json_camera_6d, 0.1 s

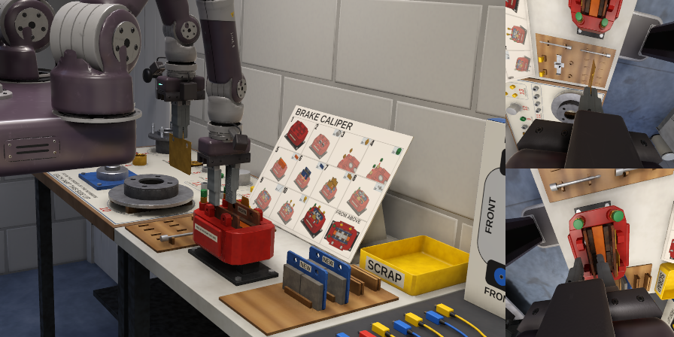R -60 58 1429, -4 97 24, 84 -10 53, 28. L -159 -80 1568, -4 97 25, -84 11 -53, 1. Base. Camera 557, 4 -97 -25
{"right": {"position": [-0.060, 0.058, 1.429], "rotation": [-0.537, -0.227, 0.812, 0.842, -0.096, 0.530], "gripper": 0.028}, "left": {"position": [-0.159, -0.080, 1.568], "rotation": [0.542, 0.230, -0.808, -0.839, 0.106, -0.533], "gripper": 0.001}, "base": [0.000, 0.000, 0.000]}

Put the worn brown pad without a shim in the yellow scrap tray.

{"right": {"position": [-0.059, 0.066, 1.430], "rotation": [-0.537, -0.226, 0.813, 0.842, -0.095, 0.530], "gripper": 0.028}, "left": {"position": [-0.159, -0.081, 1.568], "rotation": [0.542, 0.232, -0.808, -0.839, 0.106, -0.533], "gripper": 0.000}, "base": [0.000, 0.000, 0.000]}
